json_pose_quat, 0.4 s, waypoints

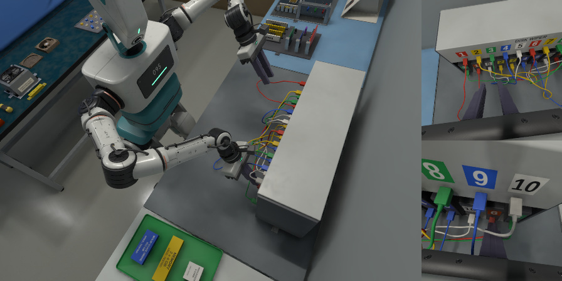R 602 -150 85, 50 0 -87, 0 -100 0, 0. L 503 204 252, 50 -2 -87, -1 -100 1, 30. Base. Camera 712 -481 968, -33 41 -85, 88 46 -13
{"right": {"position": [0.602, -0.150, 0.085], "rotation": [0.000, -0.967, 0.000, -0.256], "gripper": 0.000}, "left": {"position": [0.503, 0.204, 0.252], "rotation": [0.008, 0.967, -0.002, 0.256], "gripper": 0.030}, "base": [0.000, 0.000, 0.000]}

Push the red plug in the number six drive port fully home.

{"right": {"position": [0.605, -0.149, 0.079], "rotation": [0.001, -0.966, 0.000, -0.257]}, "left": {"position": [0.498, 0.215, 0.255], "rotation": [0.005, 0.967, -0.001, 0.253]}}
